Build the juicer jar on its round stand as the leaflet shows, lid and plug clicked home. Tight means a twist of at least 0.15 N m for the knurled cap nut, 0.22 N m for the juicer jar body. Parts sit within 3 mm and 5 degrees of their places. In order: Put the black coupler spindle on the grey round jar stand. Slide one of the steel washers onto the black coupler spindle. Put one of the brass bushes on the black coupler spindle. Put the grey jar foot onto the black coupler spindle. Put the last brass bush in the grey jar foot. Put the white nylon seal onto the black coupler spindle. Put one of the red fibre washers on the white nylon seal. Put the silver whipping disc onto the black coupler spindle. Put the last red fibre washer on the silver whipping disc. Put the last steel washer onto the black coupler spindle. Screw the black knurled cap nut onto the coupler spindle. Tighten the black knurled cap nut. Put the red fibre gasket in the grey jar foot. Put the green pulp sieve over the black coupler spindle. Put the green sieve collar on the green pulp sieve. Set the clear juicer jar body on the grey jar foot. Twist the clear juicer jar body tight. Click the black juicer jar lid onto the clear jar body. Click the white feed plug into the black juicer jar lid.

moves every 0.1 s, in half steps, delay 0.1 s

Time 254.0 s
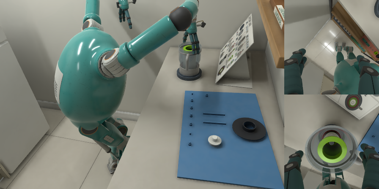C538 R553646545500600500524500403126t500418642i512580643m488580643e529581474 L463622600501600500539499408126t500575645i512426647m488426647e411585650

Rt500509504i500494503m500496503
Rt500507504i500495503
Rt500504502m500495502
Ri500496502m500493502
Rt500501500i500495501
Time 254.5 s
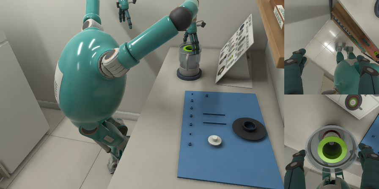C538 R553646545500600500524500403126t500425645i512575646m488575646e529581474 L463622600501600500539499408126t500575645i512426647m488426647e411585650

Rt500502500i500495500m500494500
Rt500503500i500495500m500494500
Rt500505500i500495500m500499500
Rt500502500i500499500m500498500
Rt500513504i500490503m500487503
Rt500527506i500478505m500475505
Rt500538505i500470504m500468504
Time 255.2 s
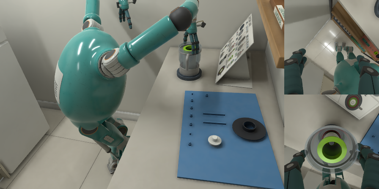C538 R553646545500600500524500403123t500429645i512569646m488569646e529581474 L463622600501600500539499408126t500575645i512426647m488426647e411585650

R500500500500486500500
R500500500500466500500t500537503i500470503m500468503
R500500500498454501500
R500500500498450501500e501502502
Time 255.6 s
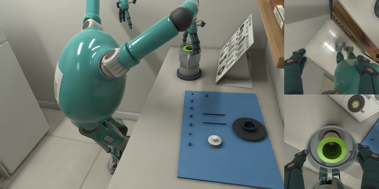C538 R553646545500600500535500406120t500431646i512567647m488568647e530582474 L463622600501600500539499408126t500575645i512426647m488426647e411585650

R500504500500462500500
R500508500
R500514500500496500500
R500518500
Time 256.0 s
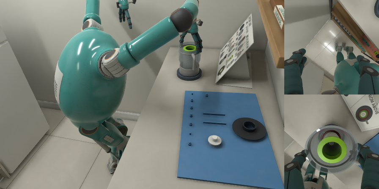C538 R553646545500600500558500419119t500431646i512567647m488567646e530582474 L463622600501600500539499408126t500575645i512426647m488426647e411585650

R500520500499508503500
R499520498499522503500
R501520497498532501500
R501520497498536501500
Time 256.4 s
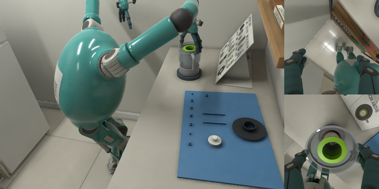C538 R553646545500600501553500415119t500431646i512568646m488568646e530582474 L463622600501600500539499408126t500575645i512426647m488426647e411585650

R501520497499538503500
R501520497499538503500
R501520497498528501500
hold
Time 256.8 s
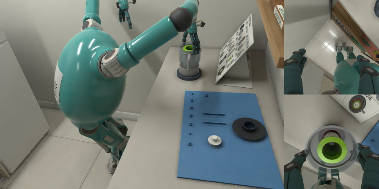C538 R553646545500600500530500405119t500431646i512568646m488568646e530582474 L463622600501600500539499408126t500575645i512426647m488426647e411585650

hold
R501518497499506503500t500535504i500472504m500470504
R501510497t500517504i500487503m500486503
R499504498t500499500i500500501m500500501
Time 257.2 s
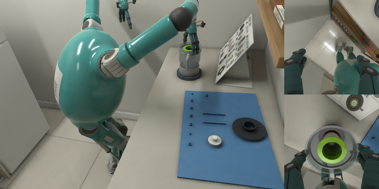C538 R553646545500600500525500403120t500431646i512568647m488568646e529581474 L463622600501600500539499408126t500575645i512426647m488426647e411585650

R499502498t500499500i500502500m500502500
Rt500498500i500502500m500502500
Rt500497500i500503500m500503500
Rt500493498i500508498m500508498
